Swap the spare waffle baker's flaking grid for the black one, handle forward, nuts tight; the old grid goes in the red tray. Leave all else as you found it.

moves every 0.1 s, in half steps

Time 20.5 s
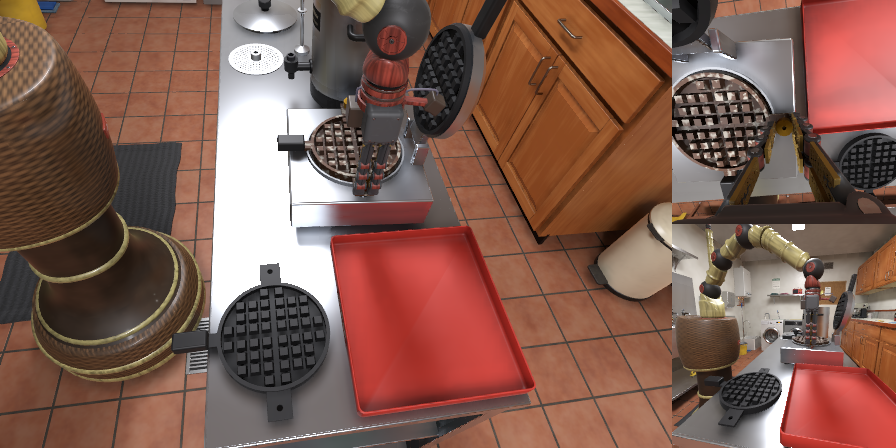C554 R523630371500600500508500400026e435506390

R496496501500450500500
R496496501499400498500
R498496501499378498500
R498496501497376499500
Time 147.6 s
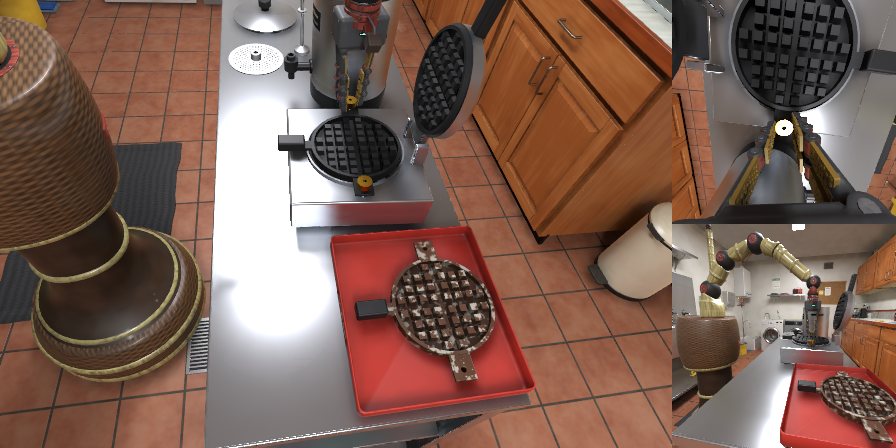C554 R518630427500600500401500484026e431500418

R498498501500624500500
R498498501501624502500
R498498501502624499500
R498498501502624499500
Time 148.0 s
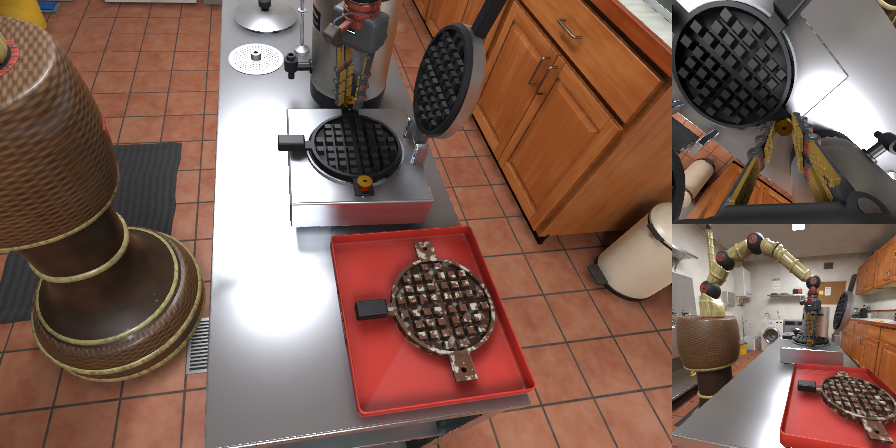C554 R518630427500600500419500559026e431500418

R498498501503624501500
R498498501503624501500
R498498501503624501510
R496498501503624501500
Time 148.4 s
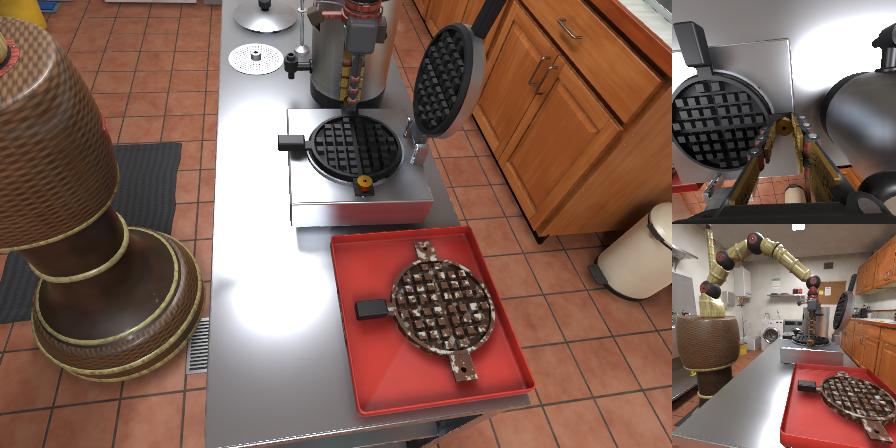C554 R518630427500600499507501600026e431501418

R496498501502618499500
R496498501502590499500
R498498501502548499500
R499496503502476499500
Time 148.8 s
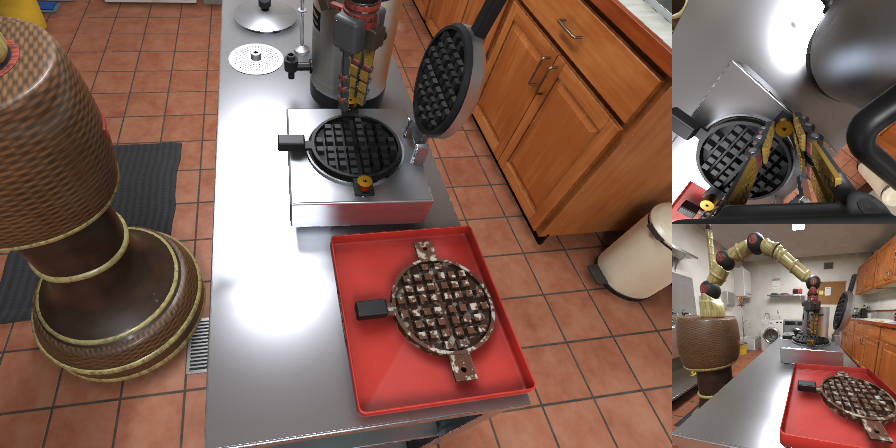C554 R518630427500600500565500576034e431501418

R498494501500412500500
R496494501499382498500
R498496501499376498500
R498496501499376498500
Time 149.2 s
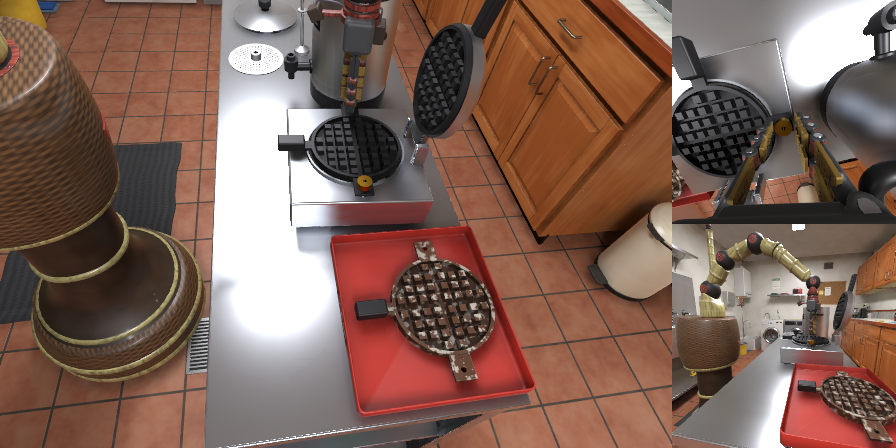C554 R518630427500600500497500600036e431500418

R498496501500376500500
R498496501500376500500
R497498499499376498500
R496498499499376498500
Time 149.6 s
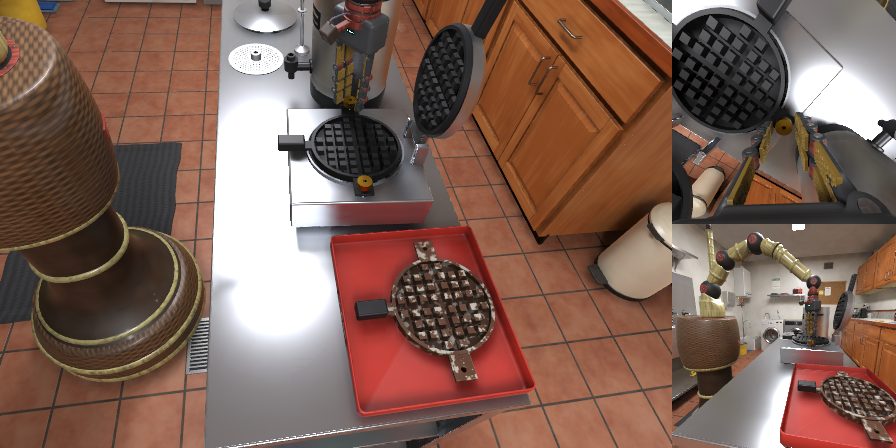C554 R518630427500600501420500560036e431501418

R496496501497376499500
R498494501497378499500
R498496501499378498500
R496496501500376500500
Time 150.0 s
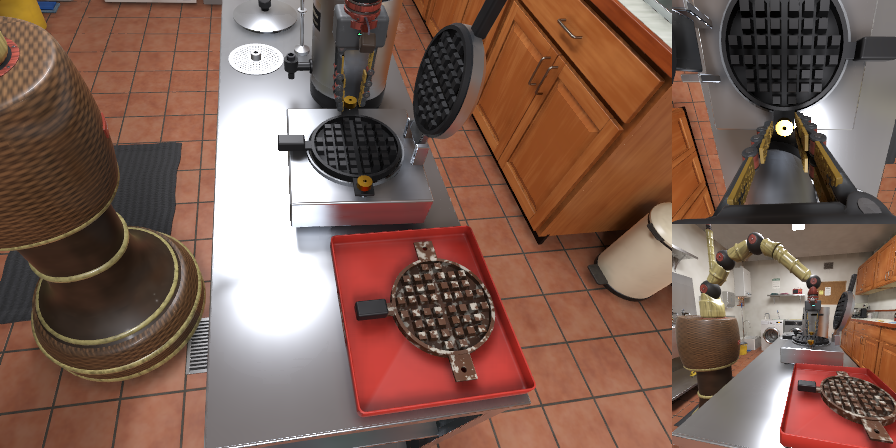C554 R518630427500600500403500475036e431501418

R496498501500376500485
R498496501499376498500
R497496499499382498500
R496496499499410498500
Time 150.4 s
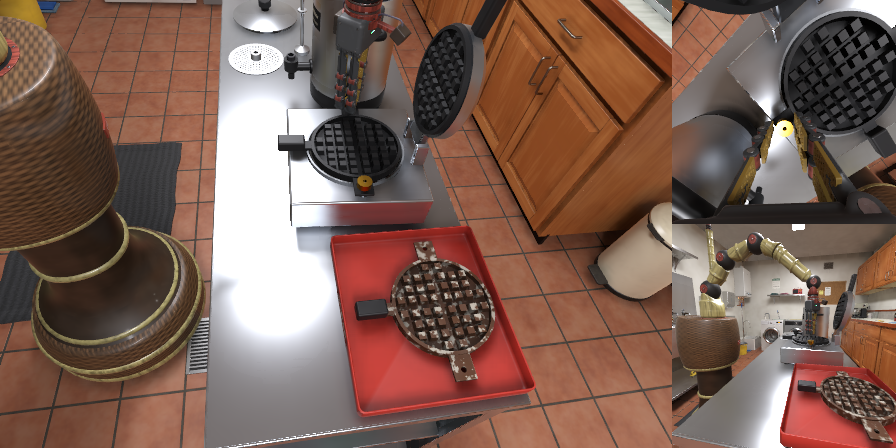C554 R518630427500600500449500414034e431501418

R496498501500446500500
R496498501500482500500
R496498501500514500500
R496498501500560500500
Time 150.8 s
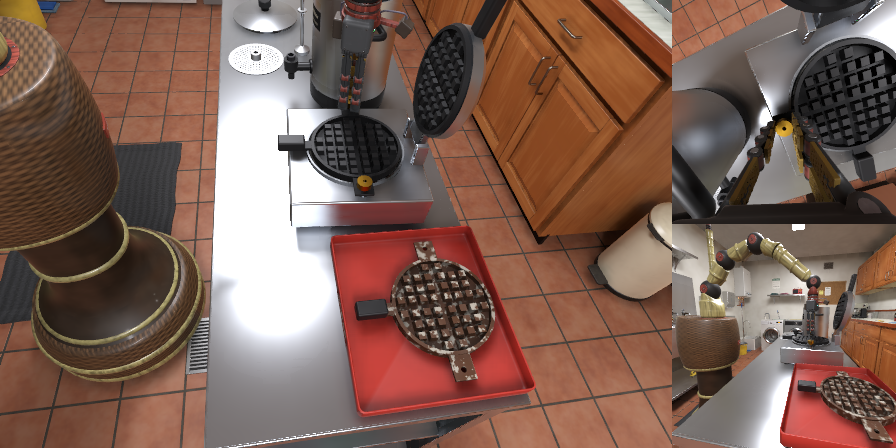C554 R518630427500600500476500403026e431501418

R496498501501600502500
R496498501501620502500
R496498501500624500500
R496498501500624500500
